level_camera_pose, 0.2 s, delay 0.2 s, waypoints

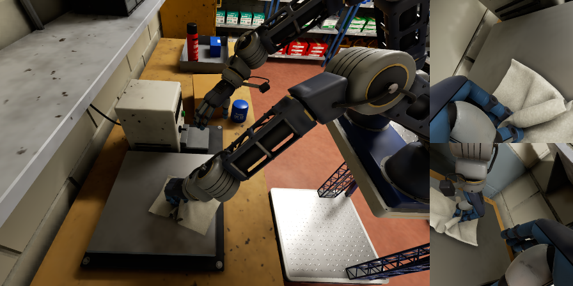R 17 387 427, -13 98 -12, -72 -18 -67, 81, tips 13 -11 103, 18 89 104, 3 90 105, -11 90 102. L -76 543 255, -3 100 -3, 93 2 -36, 0, tips 13 -23 104, 17 -35 103, 4 -36 105, -11 -38 102. Camera 618, 4 75 66, 100 -5 0
R504597357487598488428482433081t500500500i500500500m500500500r500500500 L481636314497600497593502464000t500500500i500500500m500500500r500500500

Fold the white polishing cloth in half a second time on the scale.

R504597357486598488428482433081 L481628314497600497593502464000t505461479i496520487m501510494r500499500
